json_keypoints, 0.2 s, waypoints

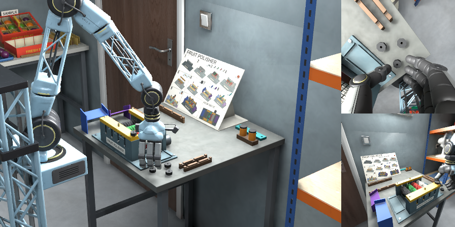R 399 -233 55, -1 0 -100, -73 -68 1, 33, tips 0 -30 176, 30 27 178, 0 27 178, -30 27 178. Base. Camera -761 -1801 1104, 57 72 -40, 78 -62 0
{"arm": {"points": [399.4, -232.8, 175.0, 418.0, -214.7, 54.8, 379.0, -251.0, 55.1], "thumb": [0.0, -29.6, 175.9], "index": [30.3, 27.0, 177.8], "middle": [0.0, 27.0, 178.1], "ring": [-30.3, 26.8, 178.1]}, "base": [0.0, 0.0, 0.000]}

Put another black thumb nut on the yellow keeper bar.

{"arm": {"points": [398.3, -231.8, 167.9, 417.2, -214.3, 47.7, 378.4, -250.3, 48.0], "thumb": [0.0, -29.2, 175.8], "index": [30.3, 26.5, 177.7], "middle": [0.0, 27.3, 178.2], "ring": [-30.3, 26.2, 177.7]}}
